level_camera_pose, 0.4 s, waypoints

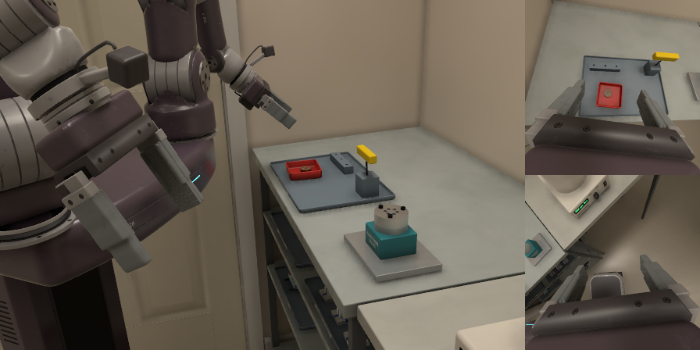R -110 222 434, 48 87 -10, -34 8 -94, 94. L 36 345 1204, 72 70 3, 5 -1 -100, 94. Base. Camera 503, -3 38 92, 100 7 0
R472556359548587490466508406094 L509586551572570503505499400094 B500500500

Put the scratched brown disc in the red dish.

done
